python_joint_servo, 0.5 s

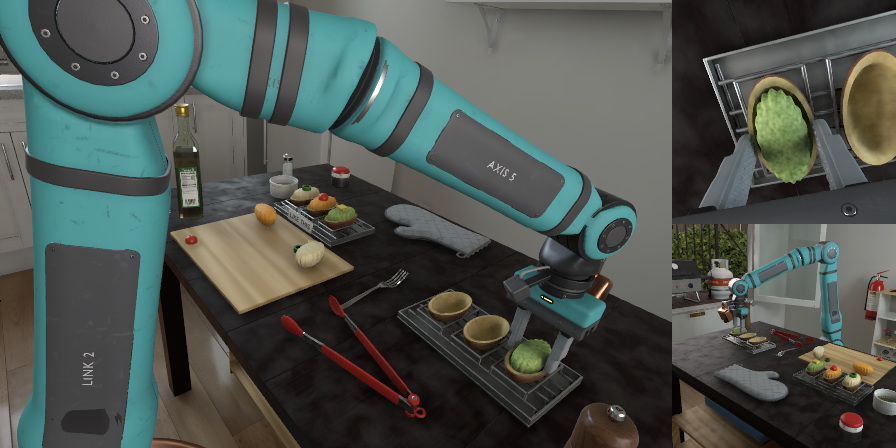R joints 14 5 109 0 66 -19, 659 -147 58, -1 0 -100, -10 100 0, 49. Camera 140 -382 474, 47 77 -44, 87 -49 8
arm.servo_j([0.241, 0.086, 1.908, -0.002, 1.152, -0.335])
arm.gripper.move(0.049)

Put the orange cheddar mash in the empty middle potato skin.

arm.servo_j([0.232, 0.069, 1.892, -0.004, 1.180, -0.313])
arm.gripper.move(0.055)
